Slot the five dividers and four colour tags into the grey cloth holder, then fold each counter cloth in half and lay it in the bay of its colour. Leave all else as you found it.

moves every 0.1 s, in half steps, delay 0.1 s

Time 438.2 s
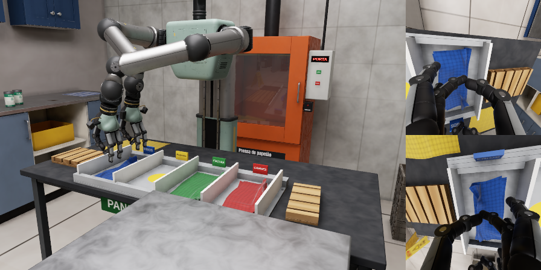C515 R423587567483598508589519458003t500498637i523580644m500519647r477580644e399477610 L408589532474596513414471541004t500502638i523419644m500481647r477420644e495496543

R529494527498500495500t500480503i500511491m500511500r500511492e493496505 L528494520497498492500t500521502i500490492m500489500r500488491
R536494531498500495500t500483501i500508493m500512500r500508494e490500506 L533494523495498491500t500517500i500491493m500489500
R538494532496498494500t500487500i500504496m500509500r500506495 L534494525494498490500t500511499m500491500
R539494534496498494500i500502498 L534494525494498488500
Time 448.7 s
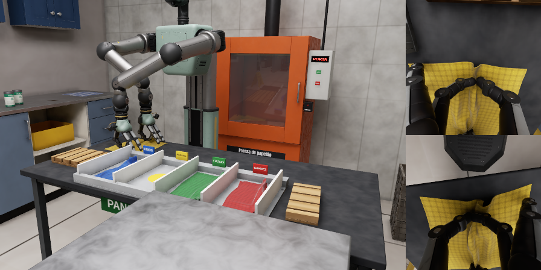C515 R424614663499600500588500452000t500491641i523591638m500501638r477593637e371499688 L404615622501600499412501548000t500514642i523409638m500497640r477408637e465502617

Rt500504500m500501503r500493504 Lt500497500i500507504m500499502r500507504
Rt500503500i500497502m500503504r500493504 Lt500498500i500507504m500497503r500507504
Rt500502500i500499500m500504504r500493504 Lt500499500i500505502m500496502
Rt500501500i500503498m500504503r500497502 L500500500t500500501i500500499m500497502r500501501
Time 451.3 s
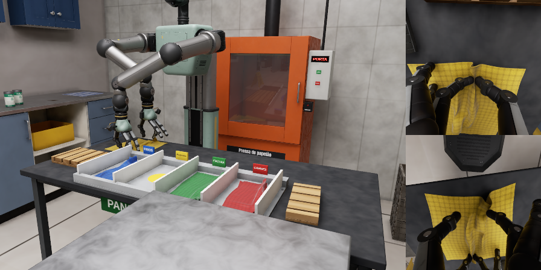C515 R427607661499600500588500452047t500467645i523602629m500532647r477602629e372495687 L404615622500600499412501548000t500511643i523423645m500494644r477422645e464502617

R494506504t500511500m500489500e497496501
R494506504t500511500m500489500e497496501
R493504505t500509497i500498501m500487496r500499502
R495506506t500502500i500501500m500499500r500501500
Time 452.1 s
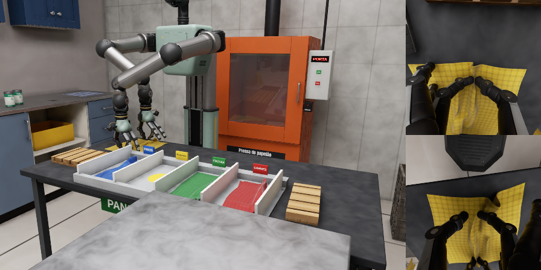C515 R424610663499600500588500452009t500484644i523601630m500511644r477601630e370496688 L404615622501600499412501548000t500511643i523423645m500494644r477422645e465502617

R499510502t500497502i500501499m500507503r500502499
R502510501r500500501
R502510501t500497501i500501499r500501500
R502510501
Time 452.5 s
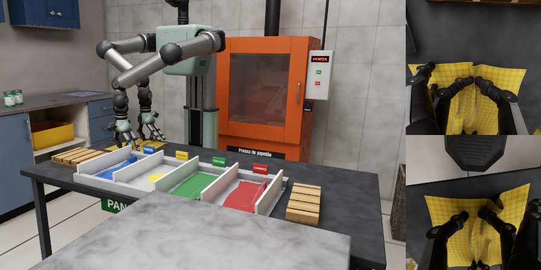C515 R424612663499600500588500452016t500482645i523600632m500516646r477603629e370498688 L404615622501600499412501548000t500511643i523423645m500494644r477422645e465502617

R502508501
Ri500503497
hold
Rm500502500
Ri500503497
Rt500496500m500506500
Rt500491501m500510501
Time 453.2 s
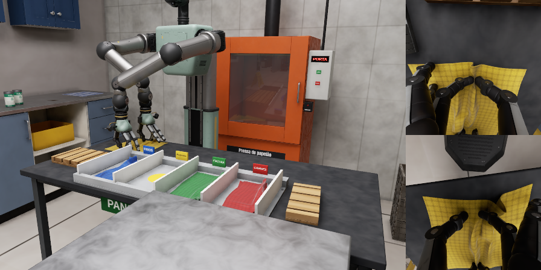C515 R424613663499600500588501452018t500481644i523600631m500517646r477602630e371499688 L404615622501600499412501548000t500511643i523423645m500494644r477422645e464502617

Rt500486501m500515501
Rt500481501m500518500
Rt500477500m500522500
Rt500476499m500521499
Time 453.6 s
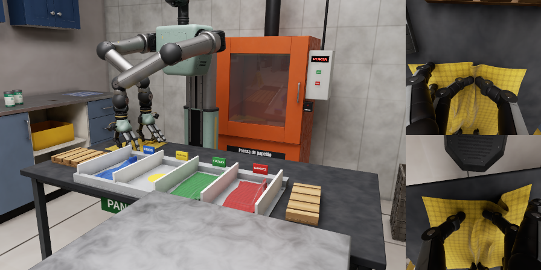C515 R424613663499600500588500452035t500474644i523600631m500527646r477602630e371499688 L404615622501600499412501548000t500511643i523423645m500494644r477422645e464502617

Rt500479499m500518499
Rt500482499
Rt500495500i500502498m500505501
Rt500517499i500500499m500481499r500499501
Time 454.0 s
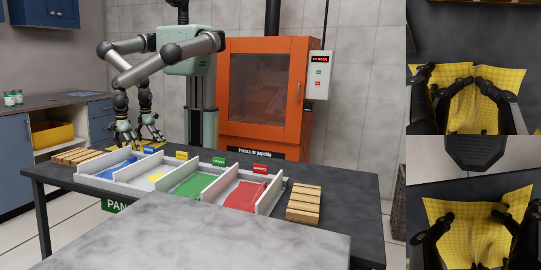C515 R424614663499600500588500452073t500452644i523600631m500543645r477602630e370499688 L404615622501600499412501548000t500511643i523423645m500494644r477422645e464502617

Rt500534496i500498502m500461492r500496503
Rt500542489i500496503m500447480r500494505
Rt500535489i500495504m500462483r500494505
Rt500521494i500493505m500484495r500494505
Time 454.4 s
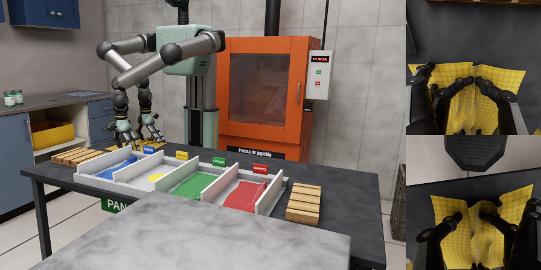C515 R424614663499600500588500452013t500477641i523597634m500508638r477598633e371499688 L404615622501600499412501548000t500511643i523423645m500494644r477422645e464502617

Rt500511499i500493505m500498504r500494505
Rt500504501i500494504m500504506r500492505
Rt500503501i500495503m500506506r500495503
Rt500503502m500505505r500496502
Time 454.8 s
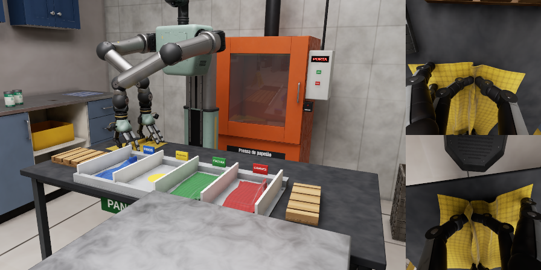C515 R424614663499600500588500452000t500486641i523589640m500504639r477590639e371499688 L404615622501600499412501548000t500511643i523423645m500494644r477422645e465502617

Rt500502502r500496502
Rt500501501m500502502r500498501
Rt500500501i500502498m500502502
Rt500499501i500504497r500504497
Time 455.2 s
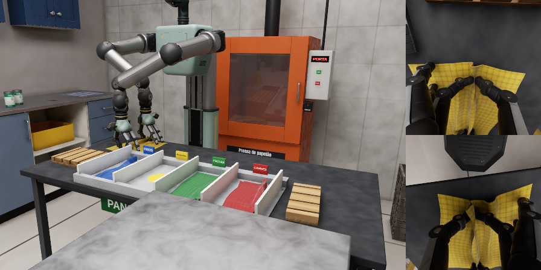C515 R424614663499600500588500452002t500489643i523586642m500509644r477585642e371499688 L404615622501600499412501548000t500511643i523423645m500494644r477422645e464502617

Ri500506496m500502501r500507496
Ri500507496r500508495
R501500503t500497501i500506496m500502501r500506496
R501494503t500489502i500505496m500509502r500506496
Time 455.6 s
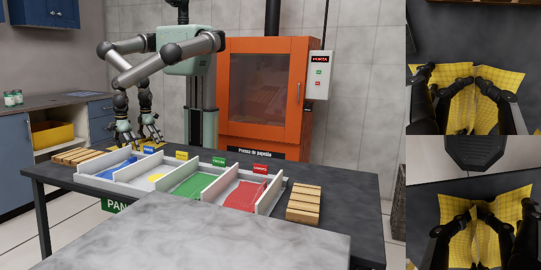C515 R424614663499600500588500452004t500489643i523592638m500511645r477592638e371499688 L404615622501600499412501548000t500511643i523423645m500494644r477422645e464502617

R500490500t500478502i500504497m500520502r500508494
R500490500499500497500t500474501m500524501r500508493
R501494503498500495500i500506495m500519500
R501496503498500495500
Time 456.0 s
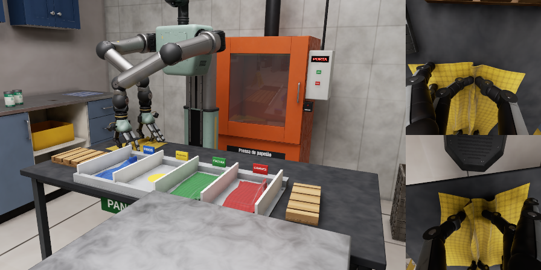C515 R424612663500600499588500452038t500472646i523596635m500528648r477600631e370498688 L404615622501600499412501548000t500511643i523423645m500494644r477422645e465502617

R499496502496500494500i500504497m500504499r500504496
R499496502496500494500i500506494r500504496
R499496502498500495500i500504496
R501496503498500495500i500503497
